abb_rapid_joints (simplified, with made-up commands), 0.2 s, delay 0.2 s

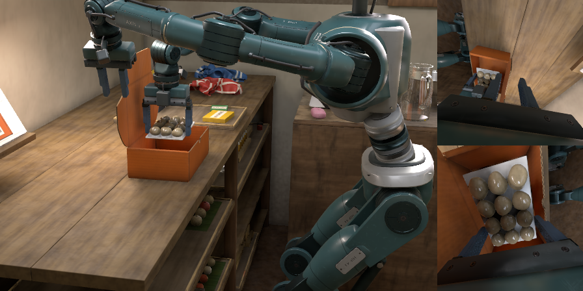R joints 101 -12 -110 54 111 -82 -29, 503 96 108, 0 -5 -100, -100 -3 0, 100. L joints 107 38 -98 59 117 -92 -66, 581 255 241, 1 -31 -95, 100 3 0, 36. Torso joints 318. Base. Camera 32 1606 552, 21 -93 -30, -98 -22 1
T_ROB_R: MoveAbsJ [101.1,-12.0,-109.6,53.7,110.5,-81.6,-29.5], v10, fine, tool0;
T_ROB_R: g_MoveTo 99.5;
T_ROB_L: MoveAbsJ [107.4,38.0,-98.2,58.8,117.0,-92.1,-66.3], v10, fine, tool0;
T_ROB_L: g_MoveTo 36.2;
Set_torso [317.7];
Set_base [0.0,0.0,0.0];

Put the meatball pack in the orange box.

T_ROB_R: MoveAbsJ [97.5,-12.6,-110.8,53.1,108.2,-79.3,-29.2], v80, fine, tool0;
T_ROB_R: g_MoveTo 90.0;
Set_base [0.1,0.0,0.0];
